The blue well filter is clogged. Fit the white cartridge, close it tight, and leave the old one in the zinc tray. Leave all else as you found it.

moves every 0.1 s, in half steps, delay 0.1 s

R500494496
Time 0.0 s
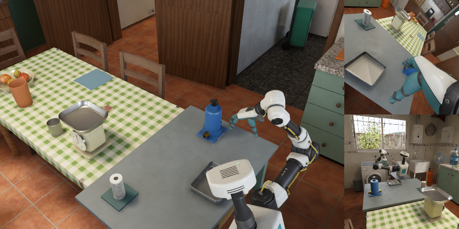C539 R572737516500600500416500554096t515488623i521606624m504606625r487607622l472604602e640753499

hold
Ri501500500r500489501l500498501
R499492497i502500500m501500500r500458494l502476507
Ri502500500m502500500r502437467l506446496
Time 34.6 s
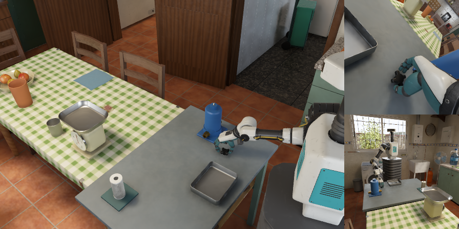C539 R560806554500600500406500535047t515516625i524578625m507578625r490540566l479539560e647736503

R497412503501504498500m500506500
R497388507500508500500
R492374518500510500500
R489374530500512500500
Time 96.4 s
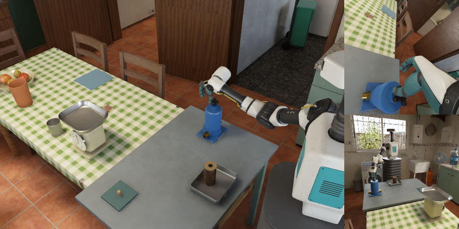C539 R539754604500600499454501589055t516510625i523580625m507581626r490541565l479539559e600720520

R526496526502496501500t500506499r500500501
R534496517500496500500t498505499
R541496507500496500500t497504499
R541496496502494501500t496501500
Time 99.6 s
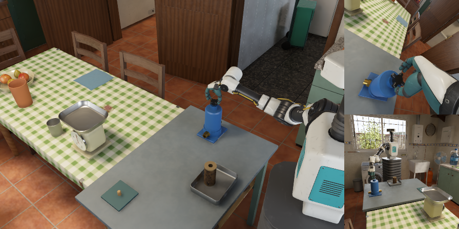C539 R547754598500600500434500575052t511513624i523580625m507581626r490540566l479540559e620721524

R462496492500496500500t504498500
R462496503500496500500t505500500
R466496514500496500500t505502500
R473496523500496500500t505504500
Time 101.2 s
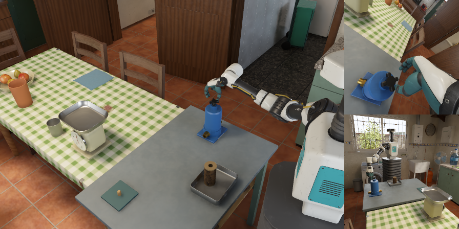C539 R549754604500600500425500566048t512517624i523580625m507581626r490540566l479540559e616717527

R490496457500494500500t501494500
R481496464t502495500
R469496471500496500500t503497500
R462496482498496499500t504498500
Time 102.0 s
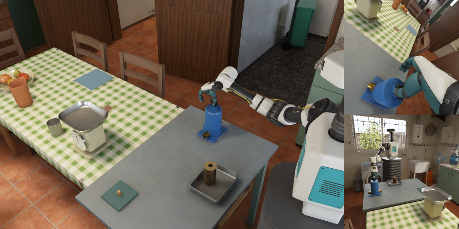C539 R539754596500600500421500561057t514508624i523580625m507581626r490540566l479540559e612720523

R484496517t502506500
Rt500507500
Rt499507500
hold
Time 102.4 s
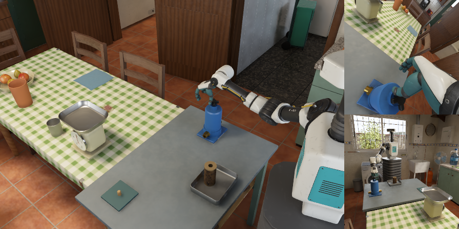C539 R535755600500600500420501560054t518511624i523580625m507581626r490540566l479540559e604717523

Rt498506500
hold
R502496510500498500500t497504500
R502496525500496500500
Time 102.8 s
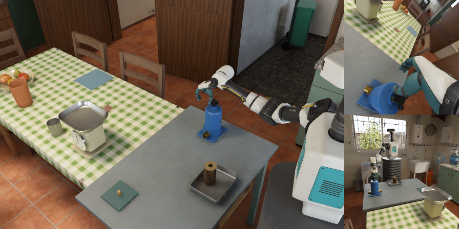C539 R536755600500600500420500560051t517514625i523580625m507581626r490540566l479540559e604717523

R510496533502496501500t497503499
R518496529502496501500t496502499
R533496520500494500500
R539494510500494500500t496499500
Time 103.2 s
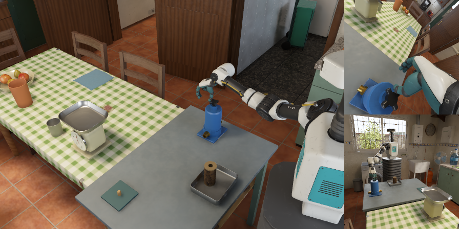C539 R538755606500600500418500557048t516517624i523580625m507581626r490540566l479540559e601713525

R542496498t496497500
R540498487500496500500
R535498474500494500500t498495501
R526496463t499494501
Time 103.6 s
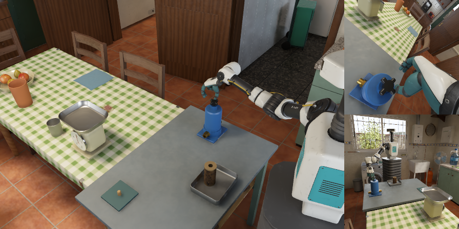C539 R545754606500600500416500555047t513518624i523580625m507581626r490540566l479540559e609713527

R514496458500496500500t501494501
R502498455500496500500t502495500
R489496459499494502500
R479496463t503496500
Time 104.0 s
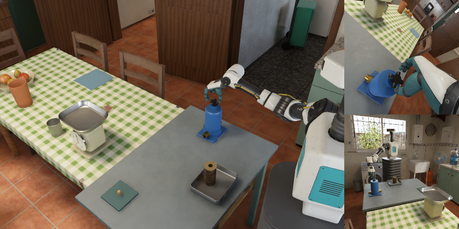C539 R548755599500600501415500552052t512513624i523580625m507581626r490540566l479540559e620717527

R482496475t504497500
R495498487498498499500t505499500
R511498500t505501500
R519498510500500500500t505502500
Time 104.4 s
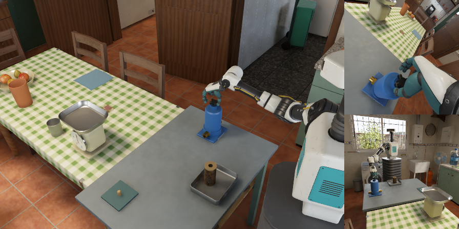C539 R545755595500600500413500550056t514509624i523580625m507581626r490540566l479540559e621718526

R517498512t502503500
Rt499502500
Rt498502500
hold
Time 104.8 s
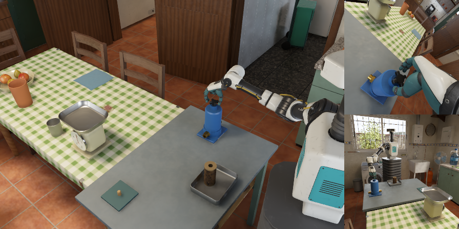C539 R548755597500600500414500550053t516512624i523580625m507581626r490540566l479540559e622717527

hold
R503496497500498500500t500505500i500495500m500495500
R504496500500496500500
R504496500500496500500m500495500
Rt500504500i500495500m500495500
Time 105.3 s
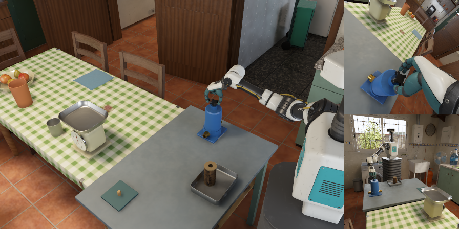C539 R548755597500600500413500549045t515516624i523576625m507577626r490540566l479540559e623717527

Rm500495500
Rt499504500i500496500m500494500
Rt499504500i500496500m500494500
Rt500504500i500496500m500499499
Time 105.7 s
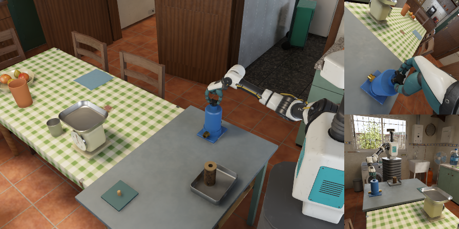C539 R548755597500600500412500548035t515521624i523571625m507571626r490540566l479540559e623716527

Rt500504500i500496500m500500499
Rt500499500i500496500
Ri500496500
Rt500501500i501500500
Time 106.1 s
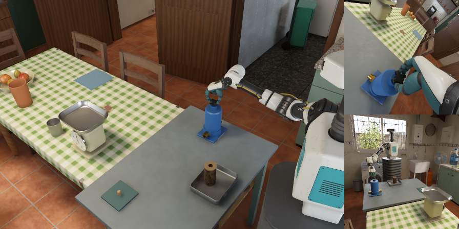C539 R548755597500600500412500548032t515522624i523566626m507572625r490540566l479540559e623716527

Rt501518496i499493498m499492498r500500499l500500499
Rt503530490i498487495m499486495r500500497l500500497
Rt503531489i498486495m499485494
Rt503530489i499485495m499485494r500500497
Rt504533488i499484495m499483494r500500497l501501498
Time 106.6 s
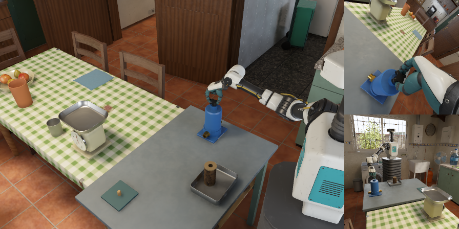C539 R548755597500600499412500548026t515526624i523565625m507570625r490540564l479540557e623716527

Rt504535486i498483494m499482493l501501498
Rr500500497l501501498
R499494497l500500498
Rt504537484i499483494m498482493r500501497l500500498
Rt505540482i499481493m498480492l500500498
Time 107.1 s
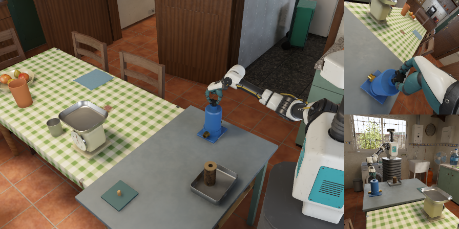C539 R548755597500600499412500548026t515526624i522564625m507569625r490540560l479541554e623716527

Rr500501498l500501498
Rr500501498
Rt503534487i498485495m499484494l500501499
R499496497502518501500t503533487i498486495r499501499
R501498498502548501500t504537484i498484494m499482492r499501499
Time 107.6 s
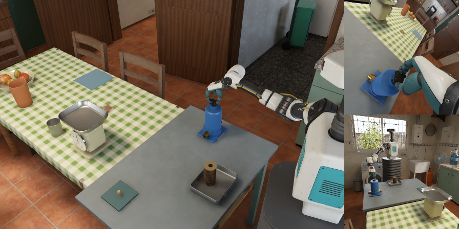C539 R548755597500600499412500548026t515525624i523564625m506569625r490542557l478542551e622716527

R501498498500572500500t505541481i498482493m499480491
R502498501500582500500
R500498500501584498500t505540482
R500498500501584498500
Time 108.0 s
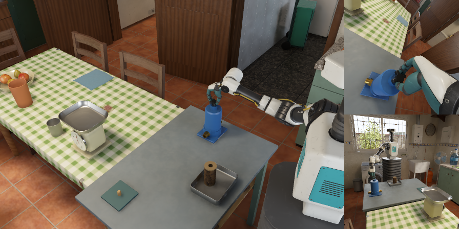C539 R549755597500600499440500580025t514526624i523563625m508569625r490543556l478542551e621722523

R500498500501584498500
R502498501500584500500
R502498501503578499500t509541481i498485494
R502498501501572498500
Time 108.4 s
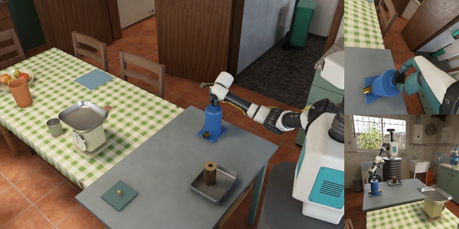C539 R549755597500600499486501599025t510526624i523562624m509569625r490543556l478542551e606726517

R502498501501564498500t514541482m496479491
R502498501501554498500
R504498500501546498500t518541481i499488495m496477490
R504496500500540500500t520541481
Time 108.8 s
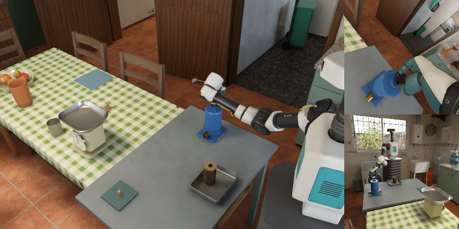C539 R548755598500600500535500594024t505526623i522560624m509570625r490543556l478542551e593722514

R504496500500530500500
Rt522542480
hold
Rt523542480m495476489
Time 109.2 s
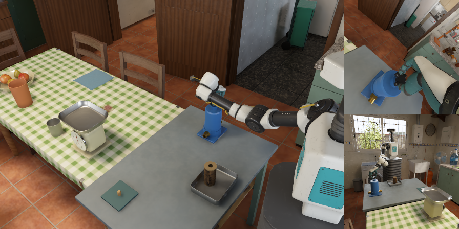C539 R548755598500600500552500586024t505526623i522560624m510570625r490543556l478542551e587719514

hold
Rt517533488i499491497m497481492
R503498499500498500500t506513498i500496499m501493498
R503498499500490500500t498500500i500501500m501501500
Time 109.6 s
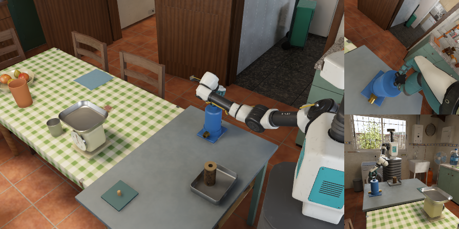C539 R548755598500600500551500586026t507525624i522560624m507571625r490543556l478542551e587718514

R500498500500484500500t499498499i500503500m501504500
R501498498500482500500t499496499i500505500m501506500
R501496498500482500500t504485500i501519501m500516500r500500503l501498502
R502494496500482500500t508477500i501529500m499519500r500499504l500499503
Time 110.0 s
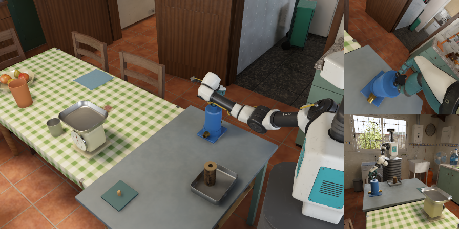C539 R548755598500600499544501590031t506522623i522563624m509573625r490543556l478542551e590721514

R502476496502488501500t508483500i501522500m498512500r500498507l501498506
R503458493502494501500t505494500i501510500m498504500r500499504l500499504
R508436482500486500500t502502501i500501501r500500504
R512428468500472500500m499499500r500500502l500500502
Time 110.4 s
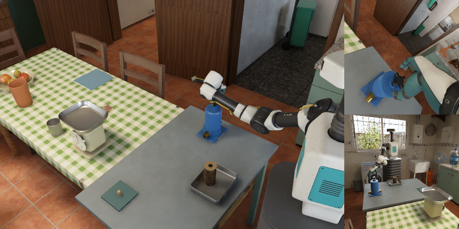C539 R548752598500600500534500594073t514502624i524590625m508590625r490541562l479540556e593722515

R519428451500456500500r500500502
R524438439500446500500r500500502
R525444430498444499500l501500501
R522452433498454499500r500499501
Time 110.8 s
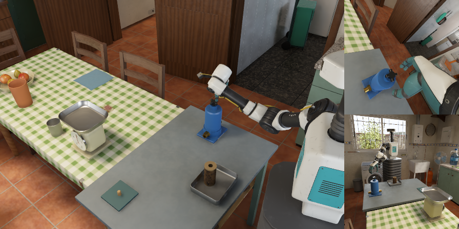C539 R551739590500600501508499600070t515504625i523589626m507589625r490541565l478539558e607725518

R516464446498468499500l501500501
R507480468498484499500
R501492487
hold
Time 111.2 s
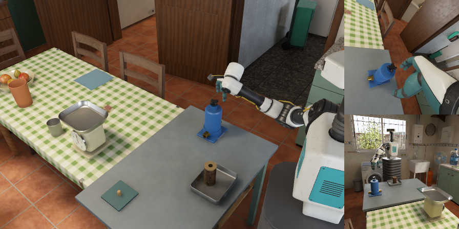C539 R555731579500600501483499599070t515504625i523589626m507589625r490540566l479539559e622723522

hold
hold
hold
hold
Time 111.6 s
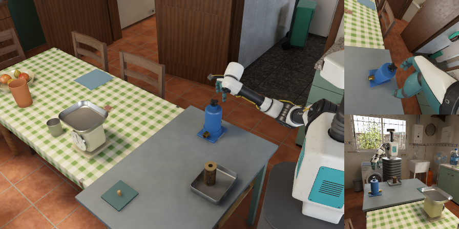C539 R555732579500600500483500599070t515504625i523589626m507589625r490540566l479539559e622723523

R502498496
hold
hold
hold
hold
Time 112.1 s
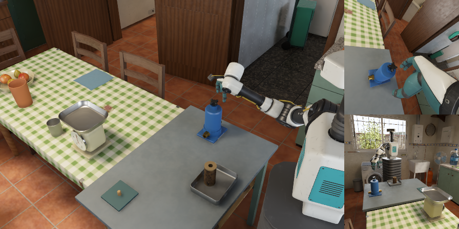C539 R555732579500600500483500599070t515504625i523589626m507589625r490540566l479539559e623723523

hold
hold
hold
hold
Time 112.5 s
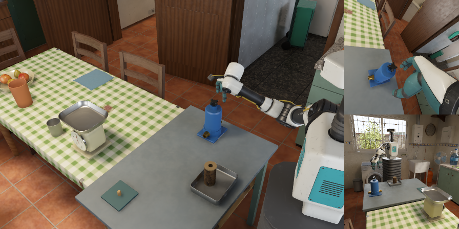C539 R555732579500600500483500599070t515504625i523589626m507589625r490540566l479539559e623723523

hold
hold
hold
hold
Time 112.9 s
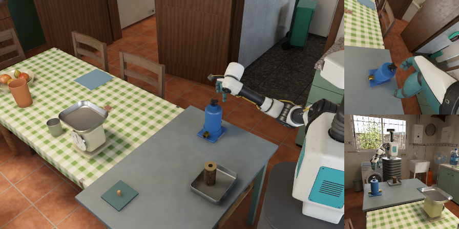C539 R555732579500600500483500599070t515504625i523589626m507589625r490540566l479539559e623723523

done
